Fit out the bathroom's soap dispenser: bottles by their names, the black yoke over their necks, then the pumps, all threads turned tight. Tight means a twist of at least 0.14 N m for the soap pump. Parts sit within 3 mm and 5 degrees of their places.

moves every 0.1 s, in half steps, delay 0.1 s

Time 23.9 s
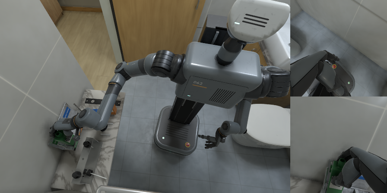C561 R393681295461586466409470530042t517517624i526574624m506576625r485578621e468668387 L597758305423563511446427542096t517513622i529394623m506393625r482393621e653668383

R497524500
R498530501
R500530500e502502503
R500526500
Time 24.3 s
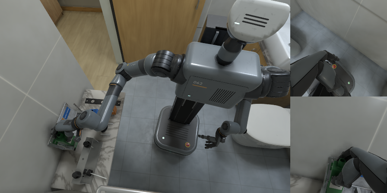C561 R392686295461586466409470530042t517517624i526574624m506576625r485578621e469669386 L597758305423563511446427542096t517513622i529394623m506393625r482393621e653668383

R500520500t501516497i500493499m500495499r500498500
R503512500t500505500i500497500m500498500r500499500
Rt500499500i500501500m500501500r500501500
R501500502t500499500i500501500m500501500
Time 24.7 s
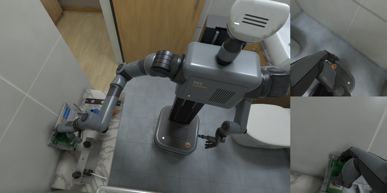C561 R392690295461586466409470530043t517516624i526575625m506576625r485578621e469669387 L597758305423563511446427542096t517513622i529394623m506393625r482393621e653668384

Rt500499500i500502500m500502500r500502500
Rt500499500i500502500m500502500r500503500
R500502500t500495500i501505500m500505500r499506500
Rt500496500i500505500r500503500
Rt500498500r500501500
